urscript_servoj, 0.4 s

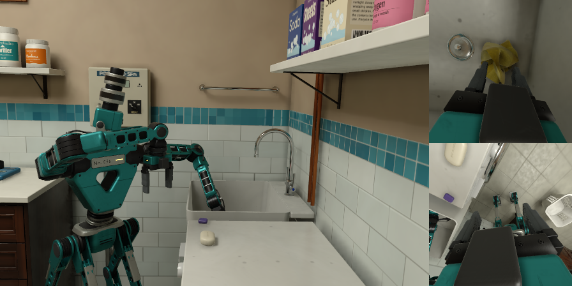R joints 113 11 -89 87 -68 97 -102, 409 17 1053, 0 0 -100, 0 -100 0, 94. L joints 21 87 -68 100 38 -38 88, 333 538 670, 32 28 -91, 65 -76 -1, 55. Torso joints 135. Camera 1419 -770 1420, -67 72 -15, 73 68 3
servoj([1.9653, 0.1915, -1.5459, 1.5175, -1.1869, 1.6866, -1.7883]) # right
rq_move(0) # right
servoj([0.3635, 1.5121, -1.1888, 1.7502, 0.6552, -0.6639, 1.5427]) # left
rq_move(105) # left
set_torso([0.135])

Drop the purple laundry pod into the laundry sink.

servoj([0.3865, 1.6006, -1.1589, 1.8388, 0.7363, -0.6976, 1.4969]) # left
